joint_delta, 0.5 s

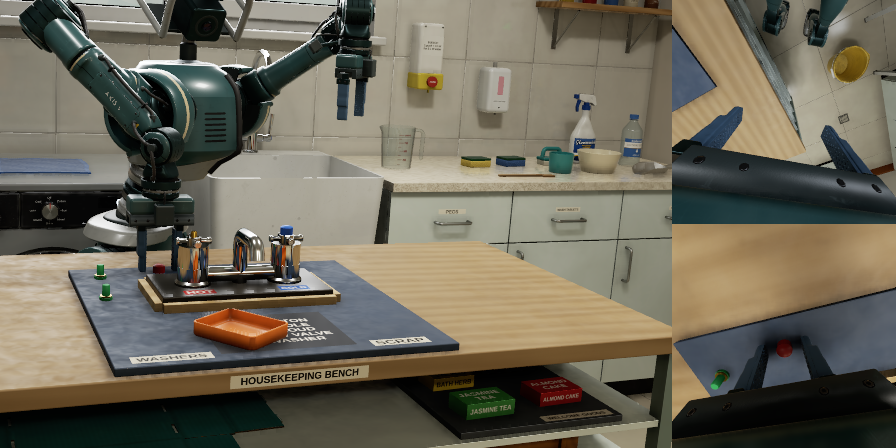R joints 19 129 -54 125 110 -48 54, 229 -490 27, -1 0 -100, 78 63 0, 47. L joints 126 10 -95 80 -56 97 -110, 417 -9 277, 0 0 -100, 0 100 0, 110. Torso joints 342. Base. Camera 1015 -1974 458, -29 93 -20, 95 31 6

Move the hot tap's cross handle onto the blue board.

R520527609393622347408527 L500498500497500501499500 T499 B500500500
